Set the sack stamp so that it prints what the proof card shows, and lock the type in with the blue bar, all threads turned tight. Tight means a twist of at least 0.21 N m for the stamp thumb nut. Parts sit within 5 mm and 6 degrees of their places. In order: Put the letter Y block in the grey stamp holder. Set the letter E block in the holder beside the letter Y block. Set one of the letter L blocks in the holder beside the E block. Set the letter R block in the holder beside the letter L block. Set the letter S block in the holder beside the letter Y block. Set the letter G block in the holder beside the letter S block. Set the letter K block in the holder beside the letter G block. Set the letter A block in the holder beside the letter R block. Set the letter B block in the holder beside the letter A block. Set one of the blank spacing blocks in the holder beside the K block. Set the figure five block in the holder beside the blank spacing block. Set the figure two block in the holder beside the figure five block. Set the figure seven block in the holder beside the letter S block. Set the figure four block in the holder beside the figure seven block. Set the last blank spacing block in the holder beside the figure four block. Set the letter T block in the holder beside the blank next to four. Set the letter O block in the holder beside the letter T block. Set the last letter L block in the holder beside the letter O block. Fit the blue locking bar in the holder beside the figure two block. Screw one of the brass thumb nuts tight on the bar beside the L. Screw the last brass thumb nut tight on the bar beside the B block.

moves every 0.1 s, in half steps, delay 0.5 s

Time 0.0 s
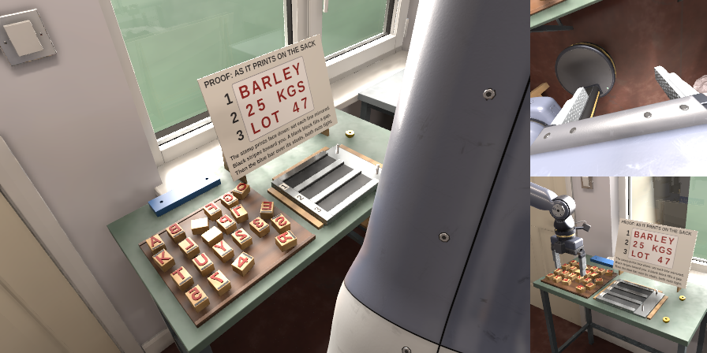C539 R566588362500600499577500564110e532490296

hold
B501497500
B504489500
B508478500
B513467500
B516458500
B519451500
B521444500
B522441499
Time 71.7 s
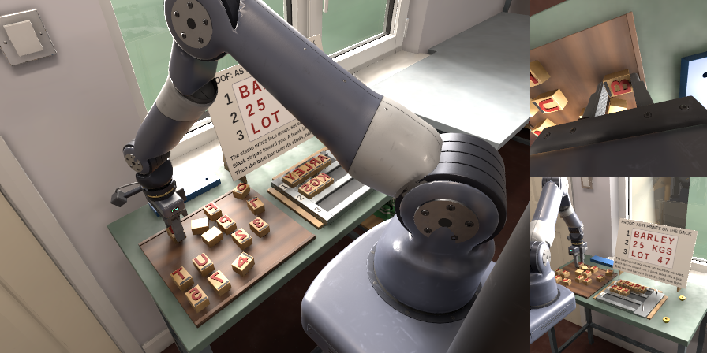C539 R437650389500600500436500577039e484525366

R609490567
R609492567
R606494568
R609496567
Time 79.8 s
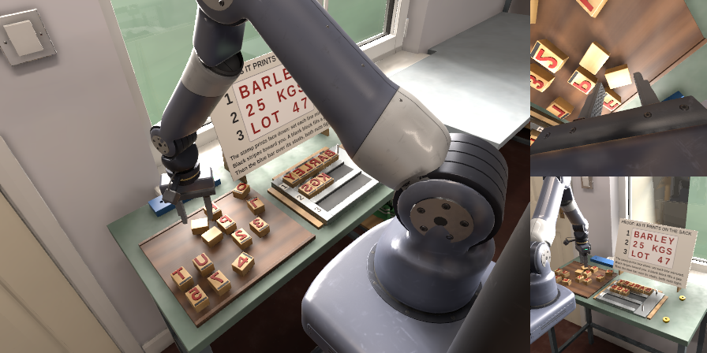C539 R451644393500600500402500482049e493516368

R503500499
R503500499500500500480
hold
hold
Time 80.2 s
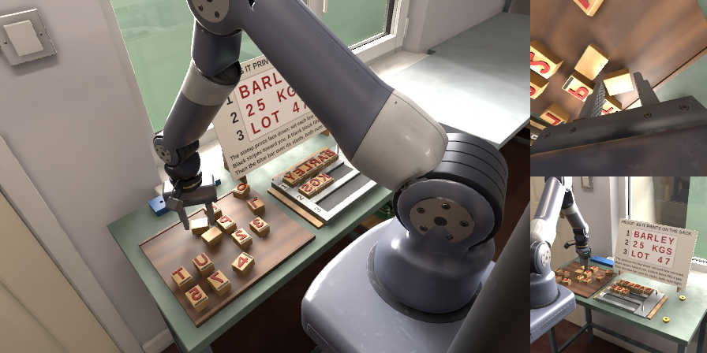C539 R451649393500600500402500482049e490520369

hold
hold
hold
R503470499
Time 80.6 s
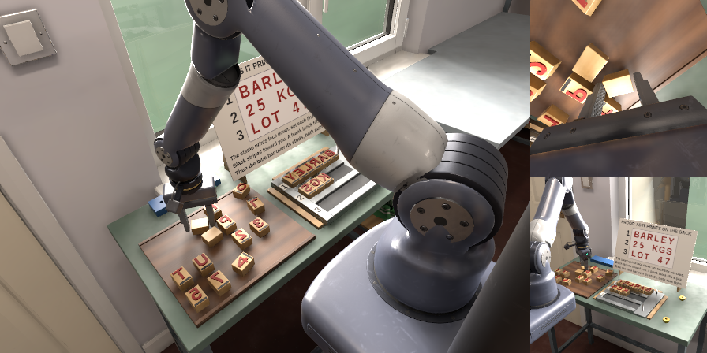C539 R451650393500600500402500482044e490520370

R506442501
R524438510499508502500
R549450520500518500500
R581466537500528500500
R603480545500536500500
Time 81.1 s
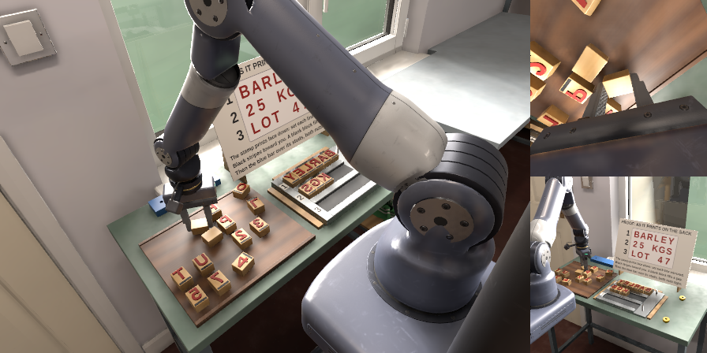C539 R451650393501600500402501482039e491519369

R616490551500540500500
R618494552500540500500
R618496552499540497500
R615498553501542498500
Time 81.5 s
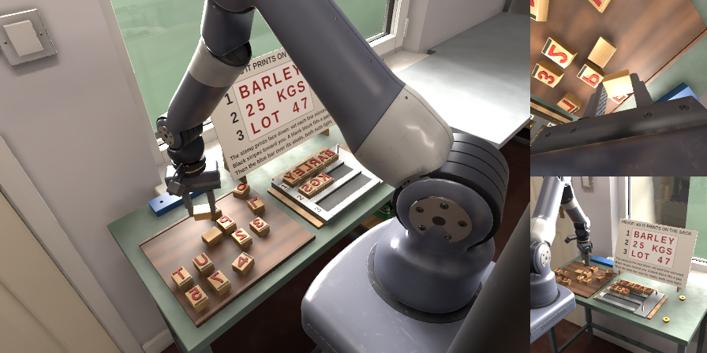C539 R456639395500600500401500489039e497512368

R618500552501542498500
R616500551500540500500
R617502554500540500500
R618506552501540498500
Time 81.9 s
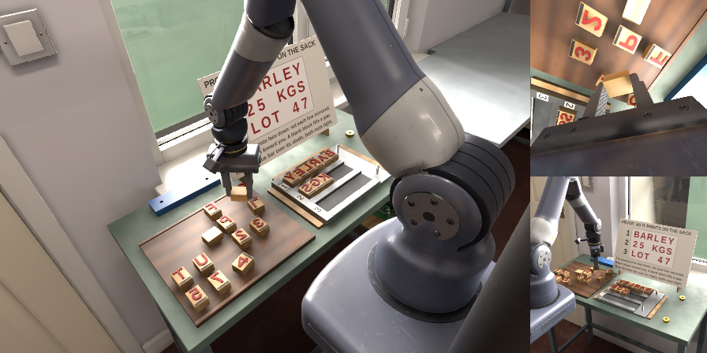C539 R479636406499600500401499517039e511506374

R616512551501540498500
R608518549501538498500
R586518540501530498500
R557514525501520498500
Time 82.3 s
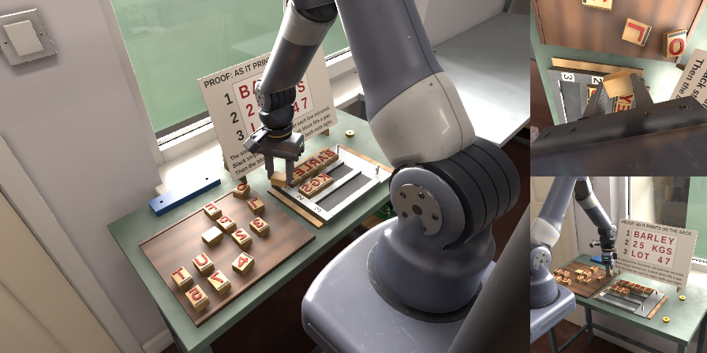C539 R503636417499600500411499546039e524503382

R530508513501510498500
hold
hold
hold
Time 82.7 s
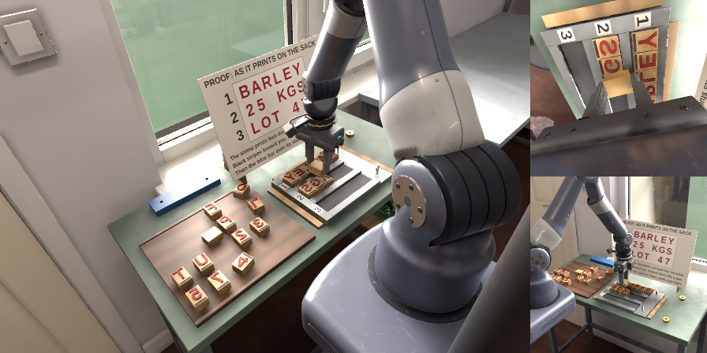C539 R530639429499600500431500572039e541506391

R500498500
R500502500
R500516500500502500500
R501532498
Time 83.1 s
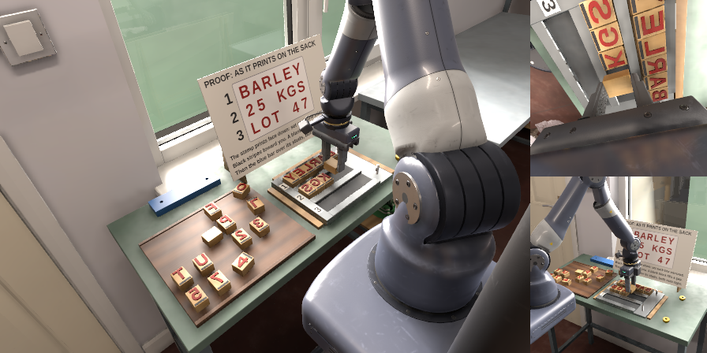C539 R535641431500600500436500576039e543507392

R501532498
R500526500500500500500
R498516499
R498510496
R499504497
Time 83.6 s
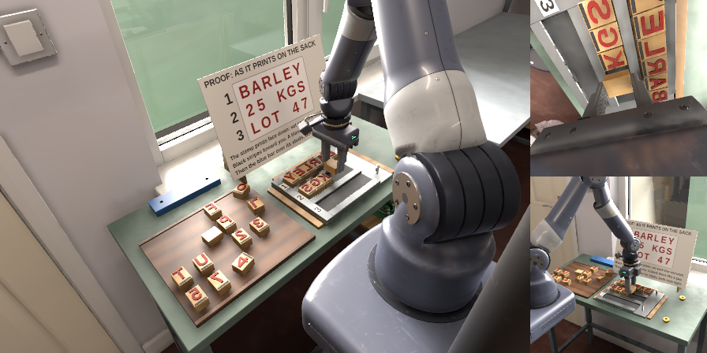C539 R535642432500600500436500577039e542508394

R499502497500500500510
hold
hold
hold
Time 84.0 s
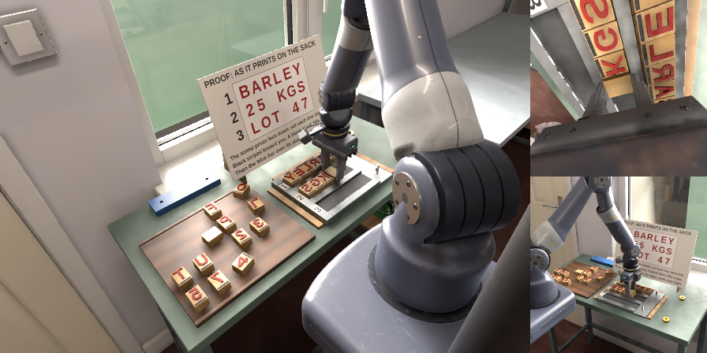C539 R535648431500600500436500577039e541512397

hold
R500498500
hold
hold
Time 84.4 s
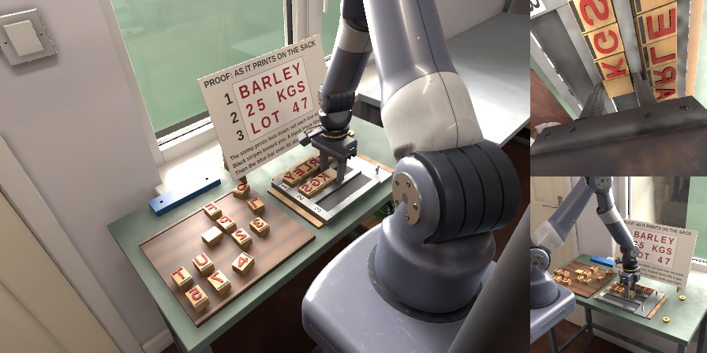C539 R535649431500600500436500577049e541513398

hold
hold
hold
R499500497
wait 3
R500474500
R496452495
R481454477
R462468454
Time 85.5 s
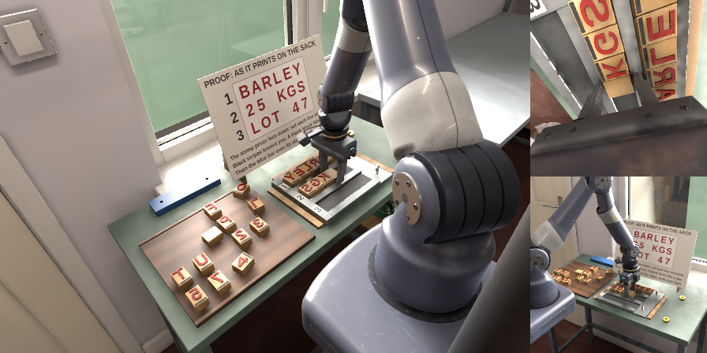C539 R535649431500600500436500577049e541513398

R440478434
R425484418
R421490411
R420492408499502502500
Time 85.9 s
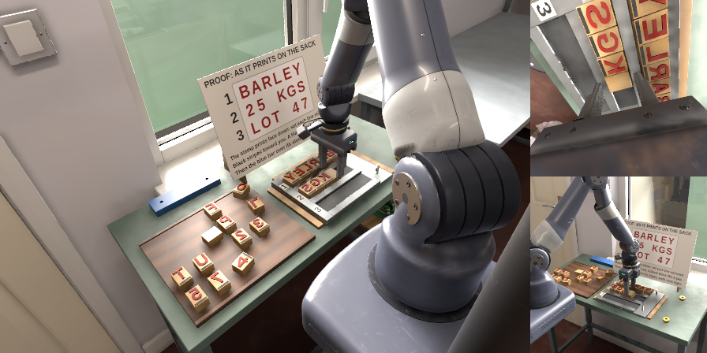C539 R534643430500600500436500577049e541509394

R418496407
R419498410
R417500409
R419500410
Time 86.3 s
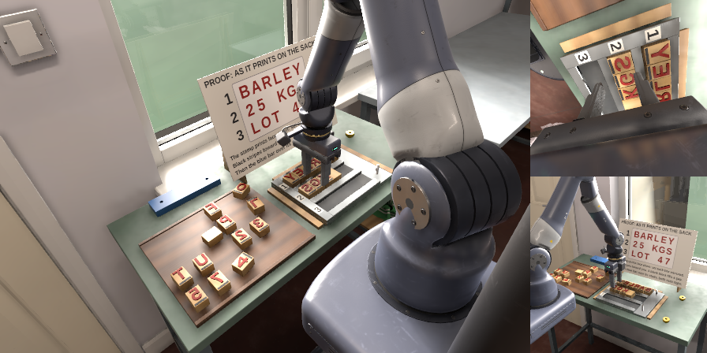C539 R520639415501600500436500577049e534503385

R418500407
R418500407
R418500407
R421502411
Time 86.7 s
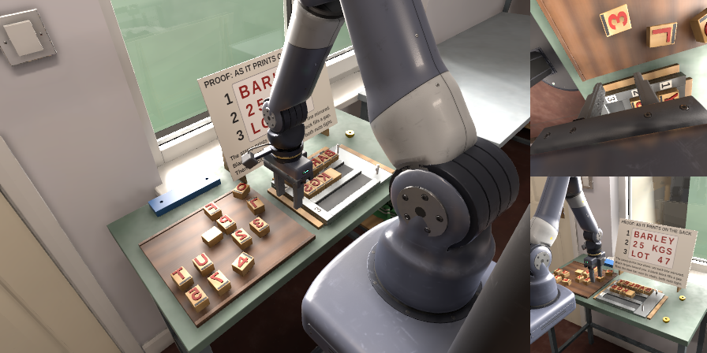C539 R503638396501600500437500578049e522500374

R421506411
R421512411
R418520411
R424524417497502501500
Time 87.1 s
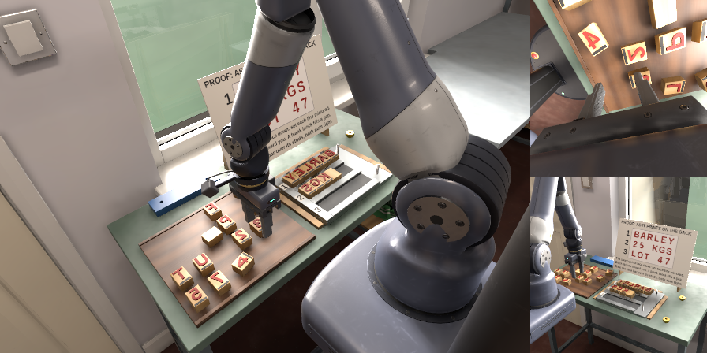C539 R485638376501600501437500577049e510499362

R441520435
R463514457
R482508480
R494502494
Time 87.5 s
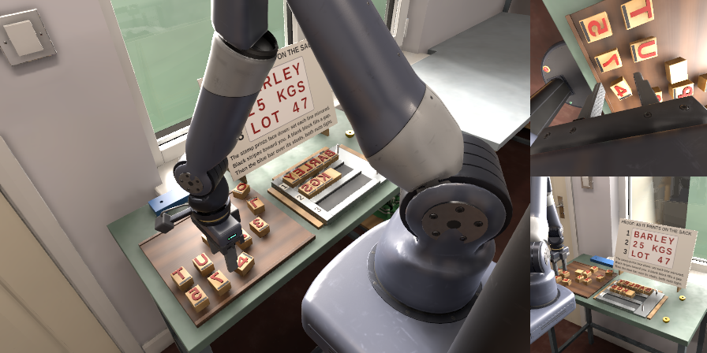C539 R468640357501600501437500577049e500502349

hold
hold
hold
hold
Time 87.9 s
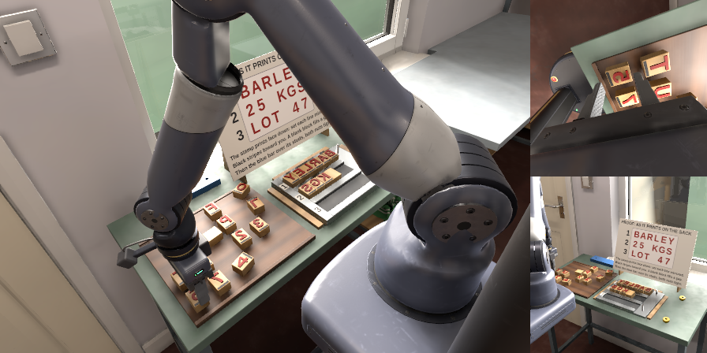C539 R457644344501600500437500578049e491507340

hold
hold
R503498502
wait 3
R499514502
R498526503
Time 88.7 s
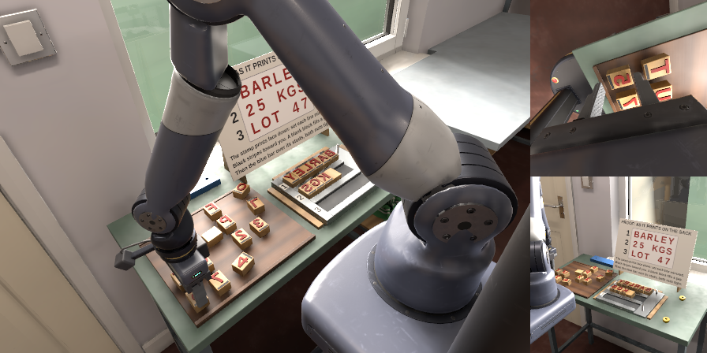C539 R457644344501600500438501578049e491508340

R500528504
R502522501
R502514501
R502506501
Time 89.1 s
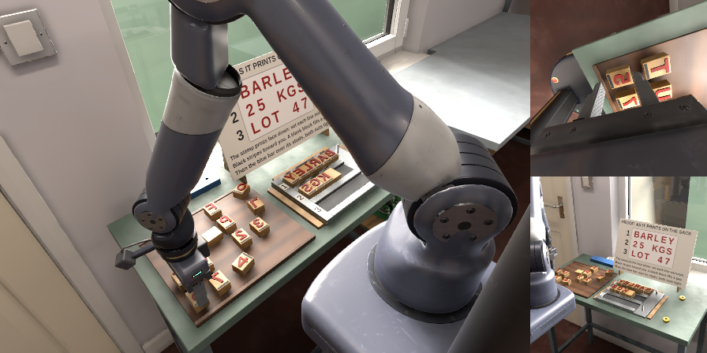C539 R457644344500600500437500578049e491508340

hold
hold
R503498499501500503480
hold
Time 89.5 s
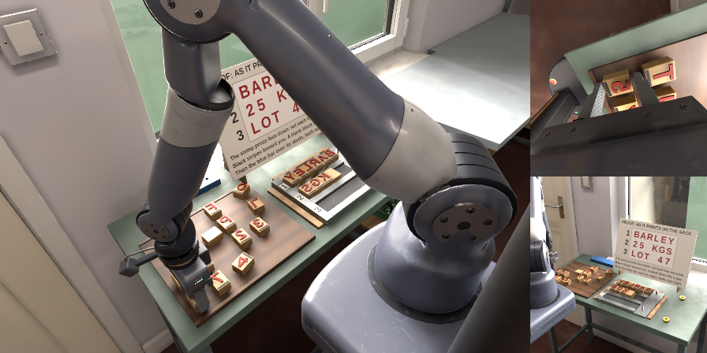C539 R456650345501600500437501578049e487512341

R502500501500500500500
hold
hold
hold
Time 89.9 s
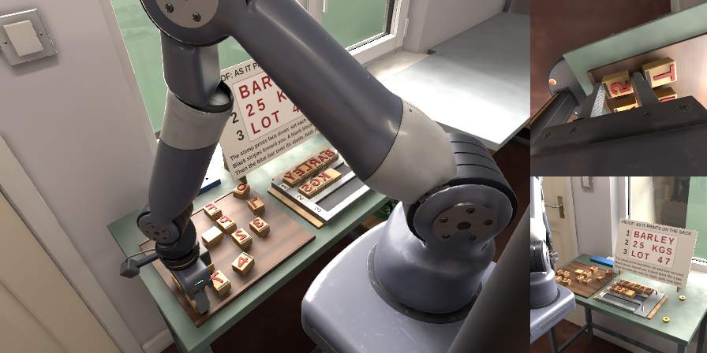C539 R456650345500600500438500578049e486513341

R502470501
R505442503
R521438520
R540452542
R564470569
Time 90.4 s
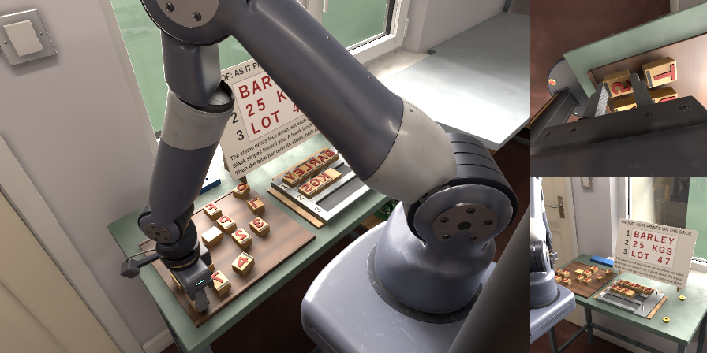C539 R456650345500600500437500578039e486512341

R581484586500498500500
R588490595
R591492597
R590496596
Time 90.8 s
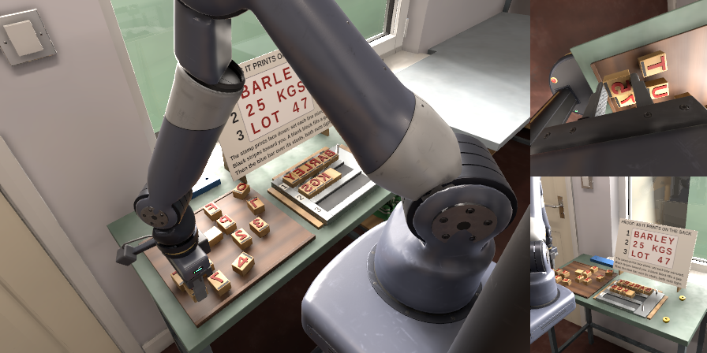C539 R458641346500600500438500578039e493506341

R591498597
R590500596
R590500596
R590500596504498498500
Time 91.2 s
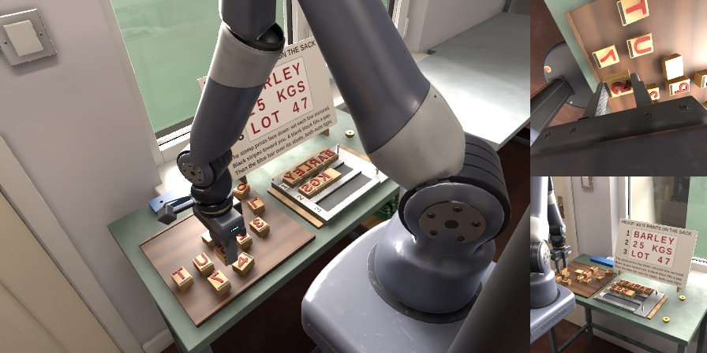C539 R474637364499600499437500578039e504500352

R592500599
R590500596
R591500597
R591504597
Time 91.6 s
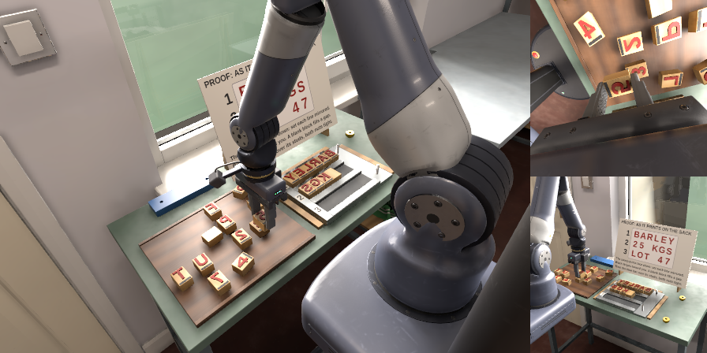C539 R495636386499600499437500578039e518498368

R588510595
R589514597
R584518593501498498500
R568516573
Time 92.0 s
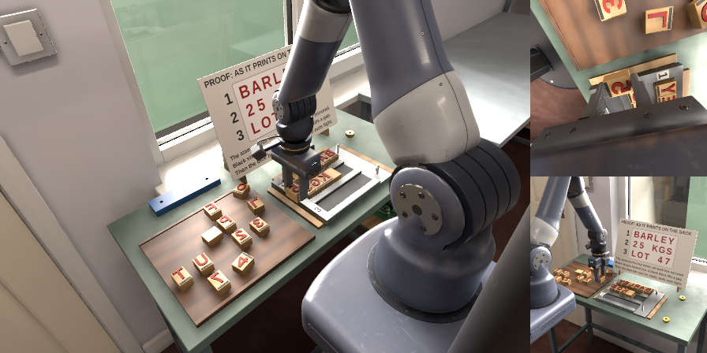C539 R511636404499600500436500577039e528499377

R546512548
R524506526
hold
hold
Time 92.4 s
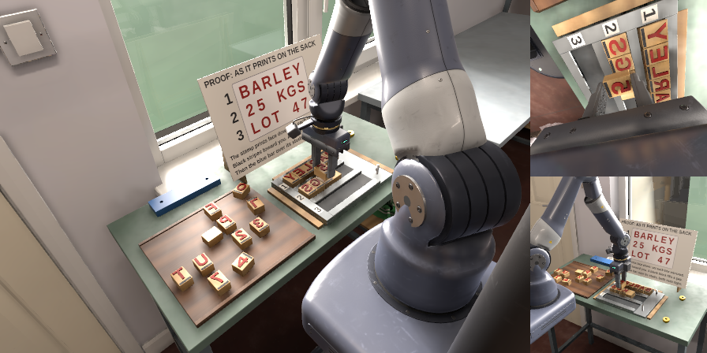C539 R530638425499600500436500577039e540504388

hold
hold
hold
R498500499
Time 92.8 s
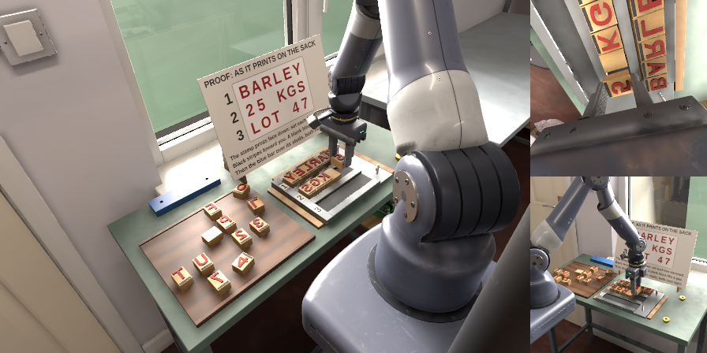C539 R541641436500600500436500577039e546509395

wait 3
R501516498
R501534498
R501534498
R501524498
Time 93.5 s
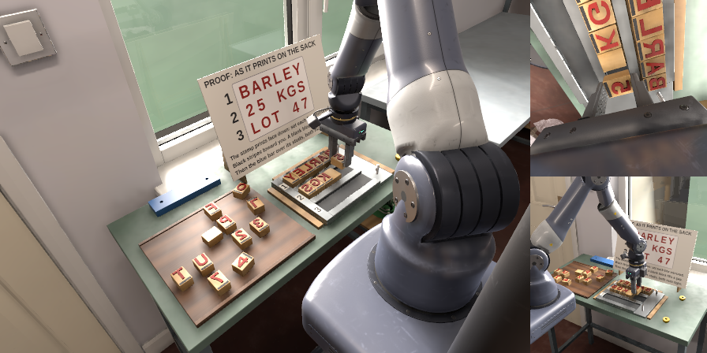C539 R541641436500600500436500577039e546509395

R499516497
R498510496
hold
R499502497498500499510
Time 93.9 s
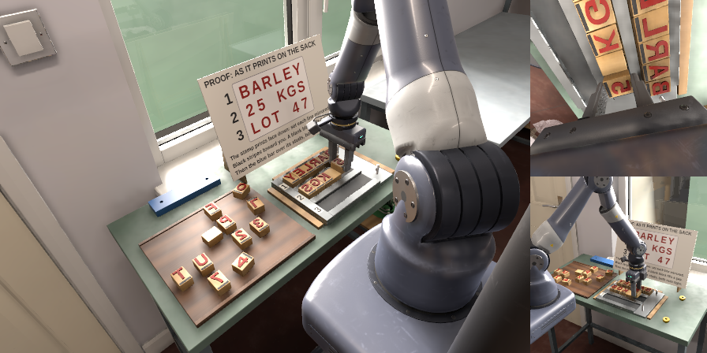C539 R541646436500600500436500577039e545512398

hold
hold
R500498500
hold
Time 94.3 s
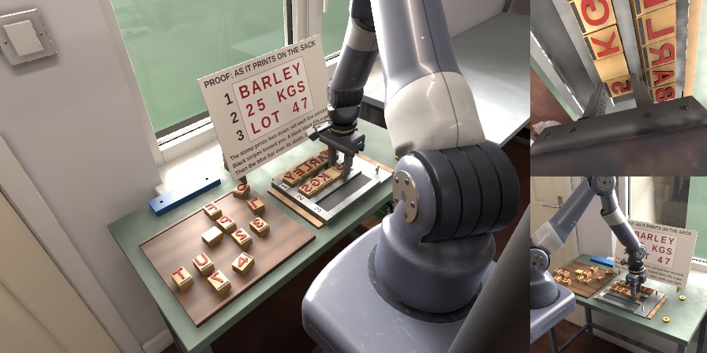C539 R540649436500600500436500577039e545514399

hold
R500472500502500501500
R494448494
R473450475
R446466454500502500500
R422478435
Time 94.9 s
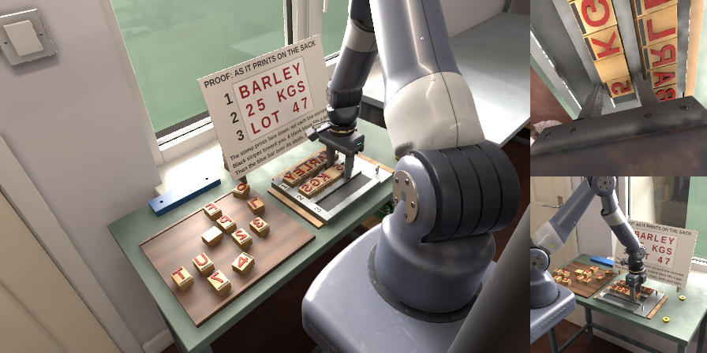C539 R540649436500600499436501577049e545514400

R407486421
R401492415500502500500
R403496416
R403498416499502502500
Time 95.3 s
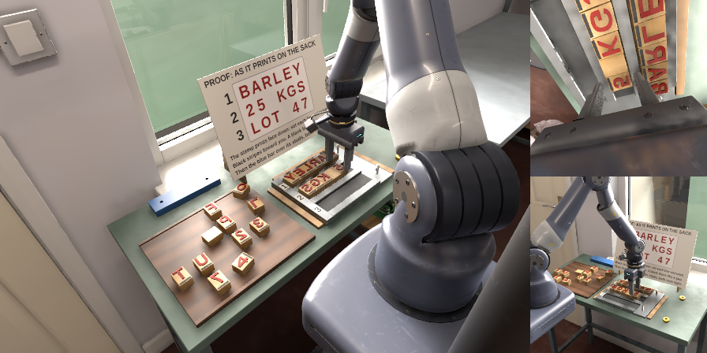C539 R538641434500600500436500577049e544508394

R402500418
R401502415
R401506415499502502500
R404516419
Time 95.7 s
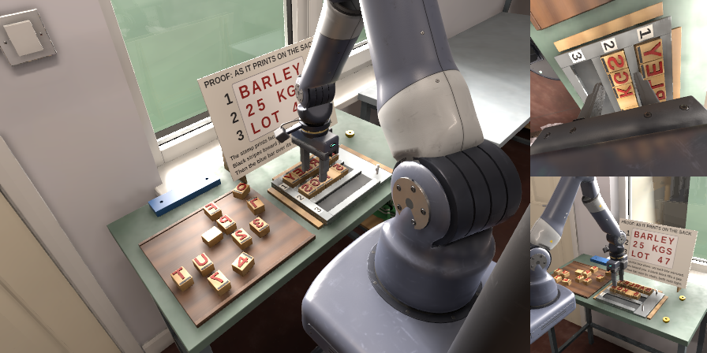C539 R519638418501600501437500578049e532503384

R408524424
R428524438
R451520457499502502500
R476512481
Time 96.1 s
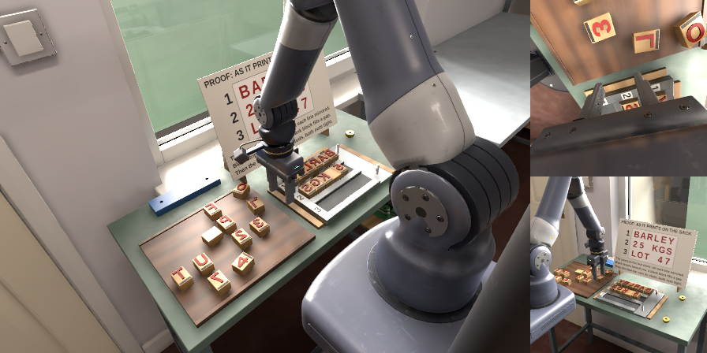C539 R498638400501600501438500578049e519501374

hold
hold
hold
hold
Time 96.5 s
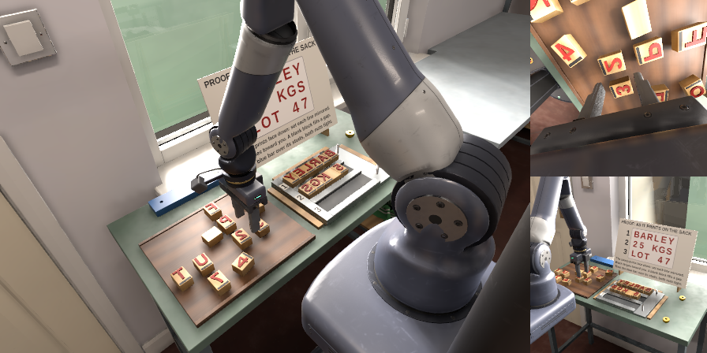C539 R479642384501600501438500579049e505505366

hold
hold
R503498502
hold
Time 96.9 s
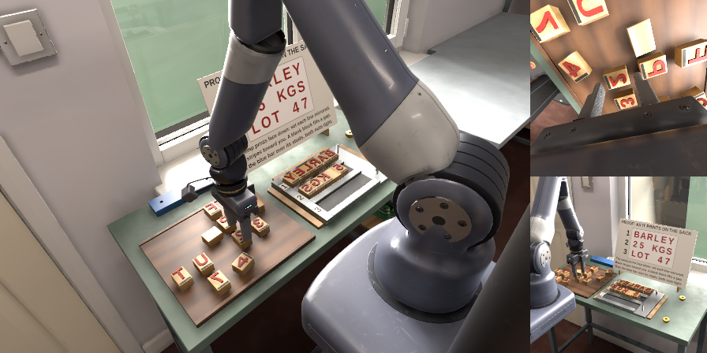C539 R476644382500600501439500579049e502506365

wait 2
R502506497498500499500
R504514493
R503520495
R501522498
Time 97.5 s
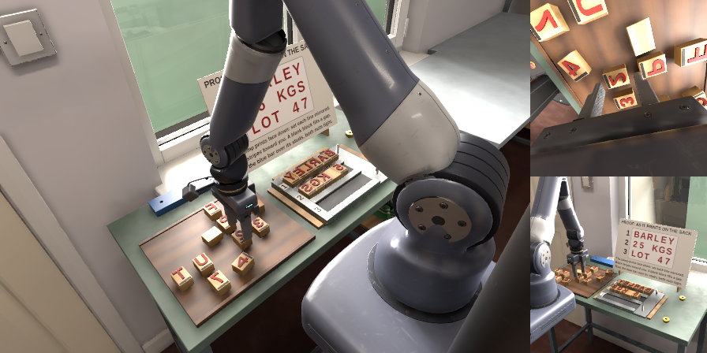C539 R476644382500600501439500579049e502506365

R500520500
R502514501
R502508501
hold
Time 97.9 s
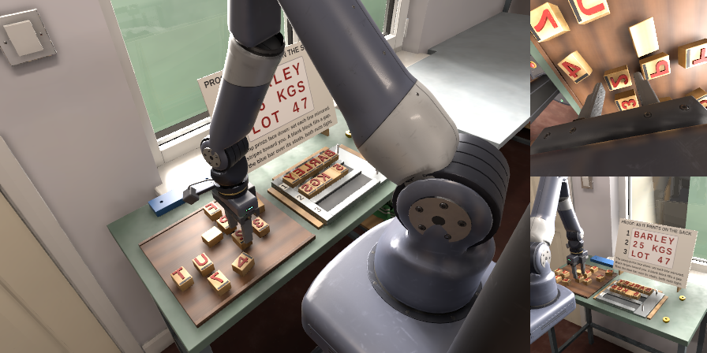C539 R477646381501600500439500579049e501507366

R501500498
R501500498500500500480
hold
hold
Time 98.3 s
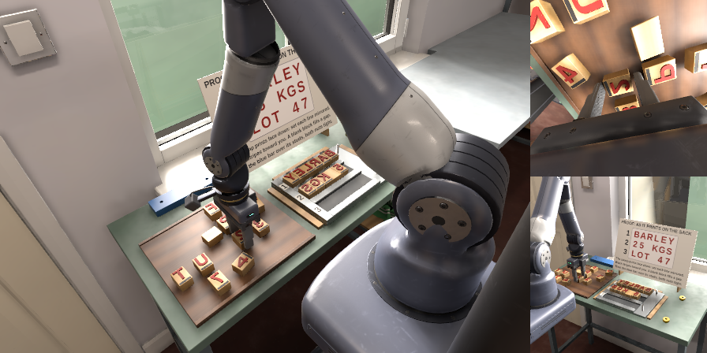C539 R477650381501600500439501579049e498510367

hold
hold
hold
R502470501
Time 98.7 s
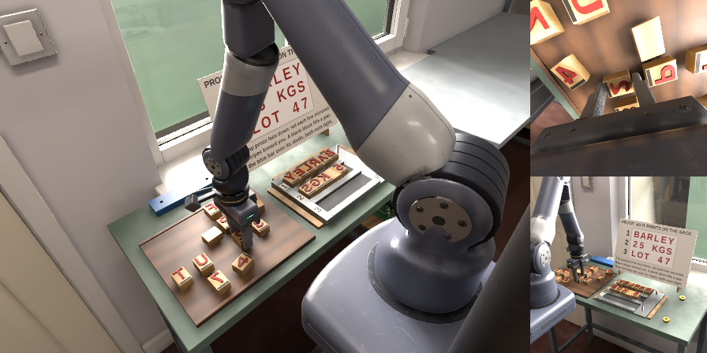C539 R476650381501600500439501579040e498511367

R505444503
R521440515
R542452532
R567466556500498500500
R587482573
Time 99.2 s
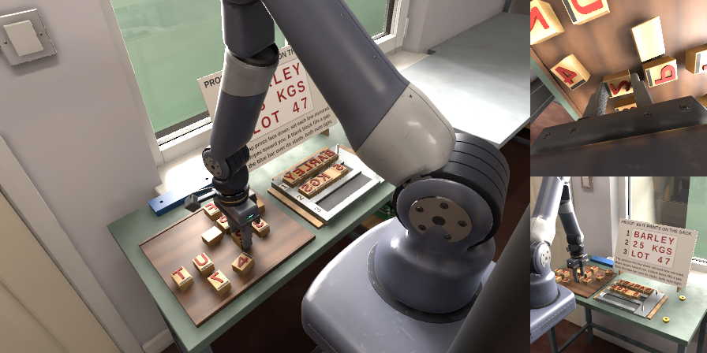C539 R476648381501600500439501579039e499509366

R596492581500498500500
R600494583
R600496583501498498500
R598498582
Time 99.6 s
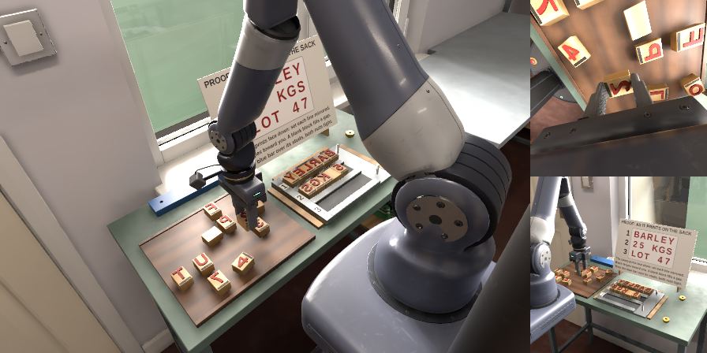C539 R484637388500600500439500579039e511501367

R596500581
R600500583501498498500
R598502582
R596508581501498498500
